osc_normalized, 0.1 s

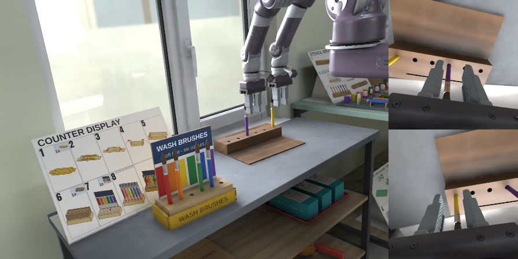R 523 -107 171, 1 0 -100, 10 99 0, 34. L 540 43 172, 0 1 -100, 10 99 1, 34. Base. Camera -349 995 502, 78 -56 -29, -61 -79 -11

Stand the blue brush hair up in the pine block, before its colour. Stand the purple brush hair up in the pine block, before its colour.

[0.091, -0.008, -0.049, -0.011, -0.008, -0.014, 0.28, 0.081, -0.017, -0.047, 0.000, 0.000, 0.000, 0.28, 0.000, 0.000, 0.000]
